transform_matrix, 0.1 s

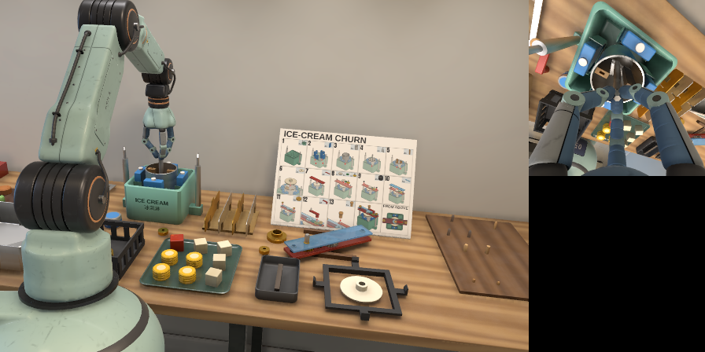R 555 -62 188, 0 0 -100, -16 -99 0, 5, tips 0 -11 145, 10 6 146, -8 5 146. Base. Camera -745 -294 679, 92 -6 -39, -4 -100 5
matrix: 0.987 -0.158 -0.003 0.555 -0.158 -0.987 0.003 -0.062 -0.003 -0.002 -1.000 0.188; gripper: 0.005; thumb: 0.000 -0.011 0.145; index: 0.010 0.006 0.146; middle: -0.008 0.005 0.146
base: 0.000 0.000 0.000

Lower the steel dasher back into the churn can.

matrix: 0.987 -0.158 0.000 0.555 -0.158 -0.987 0.004 -0.062 -0.001 -0.004 -1.000 0.184; gripper: 0.000; thumb: 0.000 -0.008 0.144; index: 0.006 0.004 0.143; middle: -0.004 0.002 0.144
